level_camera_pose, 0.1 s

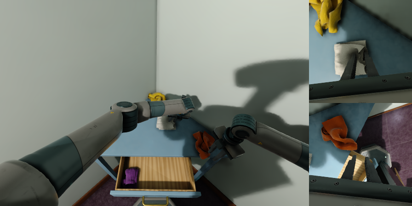R 292 665 240, -8 100 -3, 32 0 -95, 29. L 121 773 518, -17 94 28, 98 18 -2, 26. Base. Head 0 49. Camera 1597, 0 75 66, 100 0 0
R573666310492600497532500405029 L530693379483594528598518498026 B500500500 E500500

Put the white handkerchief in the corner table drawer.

L534693379488595528599513498029
